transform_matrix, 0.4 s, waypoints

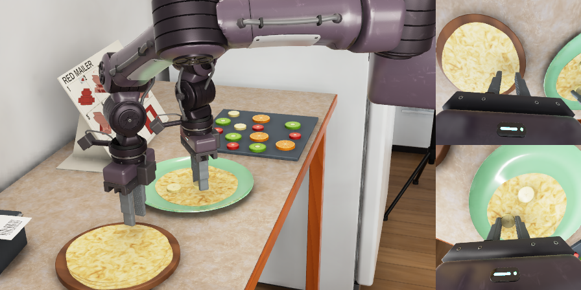R 488 43 38, -1 0 -100, 68 -73 0, 29. L 532 251 61, 0 0 -100, -3 -100 0, 29. Base. Camera -18 1105 644, 36 -84 -41, -92 -38 -3
right matrix: 0.729 0.685 -0.007 0.488 0.685 -0.729 -0.005 0.043 -0.009 -0.001 -1.000 0.038; gripper: 0.029
left matrix: 1.000 -0.029 0.002 0.532 -0.029 -1.000 -0.002 0.251 0.002 0.002 -1.000 0.061; gripper: 0.029
base: 0.000 0.000 0.000

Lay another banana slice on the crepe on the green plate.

right matrix: 0.726 0.688 0.004 0.490 0.688 -0.726 -0.002 0.048 0.002 0.004 -1.000 0.022; gripper: 0.047
left matrix: 1.000 -0.029 0.002 0.532 -0.029 -1.000 -0.001 0.250 0.002 0.001 -1.000 0.061
